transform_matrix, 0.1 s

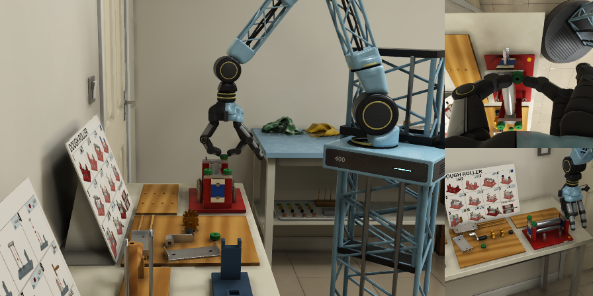R 372 -371 993, 0 -1 -100, -61 79 -1, 18, tips 0 -24 158, 30 114 165, 0 17 160, -30 115 165. Base. Camera 1805 712 1404, -78 -59 -21, -61 79 2
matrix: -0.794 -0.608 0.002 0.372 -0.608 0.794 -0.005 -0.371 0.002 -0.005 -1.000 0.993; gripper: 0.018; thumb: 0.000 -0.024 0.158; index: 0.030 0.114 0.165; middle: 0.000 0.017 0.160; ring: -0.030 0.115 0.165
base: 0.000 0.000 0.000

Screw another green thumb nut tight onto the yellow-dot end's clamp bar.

matrix: -0.830 -0.558 0.002 0.373 -0.558 0.830 -0.005 -0.370 0.002 -0.005 -1.000 0.993; gripper: 0.003; thumb: 0.000 -0.016 0.154; index: 0.030 0.110 0.168; middle: 0.000 0.005 0.154; ring: -0.030 0.113 0.166
